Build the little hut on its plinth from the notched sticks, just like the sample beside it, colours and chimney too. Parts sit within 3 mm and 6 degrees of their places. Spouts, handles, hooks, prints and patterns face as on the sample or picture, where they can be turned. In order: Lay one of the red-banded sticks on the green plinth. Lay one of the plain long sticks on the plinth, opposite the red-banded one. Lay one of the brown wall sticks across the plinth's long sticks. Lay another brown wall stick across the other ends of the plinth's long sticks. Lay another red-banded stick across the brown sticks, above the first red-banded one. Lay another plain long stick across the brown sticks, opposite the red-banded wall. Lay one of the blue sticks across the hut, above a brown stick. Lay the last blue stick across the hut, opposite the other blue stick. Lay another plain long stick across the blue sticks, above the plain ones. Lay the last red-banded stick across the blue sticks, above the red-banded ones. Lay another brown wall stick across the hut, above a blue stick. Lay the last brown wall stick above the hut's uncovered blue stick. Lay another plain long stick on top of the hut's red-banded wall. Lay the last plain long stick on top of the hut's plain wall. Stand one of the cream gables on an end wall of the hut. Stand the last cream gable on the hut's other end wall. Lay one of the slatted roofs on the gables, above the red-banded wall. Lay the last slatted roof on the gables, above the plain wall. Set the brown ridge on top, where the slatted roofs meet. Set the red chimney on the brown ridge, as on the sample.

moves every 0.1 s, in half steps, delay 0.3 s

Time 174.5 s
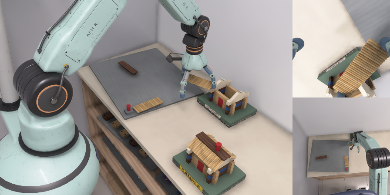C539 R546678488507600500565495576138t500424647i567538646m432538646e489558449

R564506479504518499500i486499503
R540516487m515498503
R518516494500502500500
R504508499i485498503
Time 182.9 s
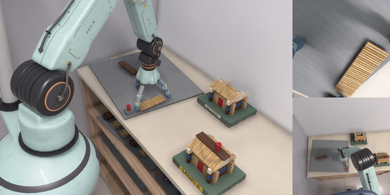C539 R500703503497600504553505415142t500424647i578545643m422545643e480564466

R496502498500498500500t500494500i493496504m507496504
R494502495501494502500
R494504495
R498508497
hold
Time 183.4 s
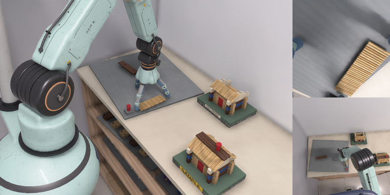C539 R499703502496600504554505416142t500421647i575544644m424544644e479564466

hold
Rm501500500
Ri499499501m502499500
Rt500505500i495497501m506497500
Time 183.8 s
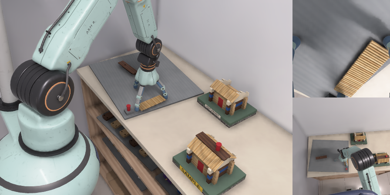C539 R498704502496600504555506417142t500418647i572542646m428541646e480564466

Rm505497500
Ri495497500m505498500
Rt500500501i497498501m503498501
Rt500507502i487493505m513493504
Rt500516504i476486507m524486506
Rt500523503i467481506m533482504
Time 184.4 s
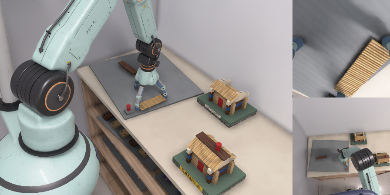C539 R499704502496600504555506417142t500423647i570540646m432539646e480564466

R500502503500500500500i467482505m532483504
Rt500509501i468486505m531487504
Rt500499500i472490504m527492503
Rt500478495i499504498m499509498
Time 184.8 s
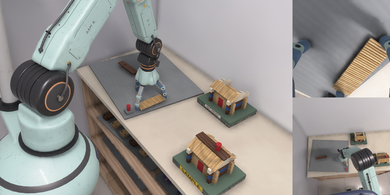C539 R499704502496600504555506417131t500433650i569537647m434535647e479564466

Ri499505498m499510498
R498504501t500484496i498506498m500511498
Ri497506499m502506499
Ri495506500
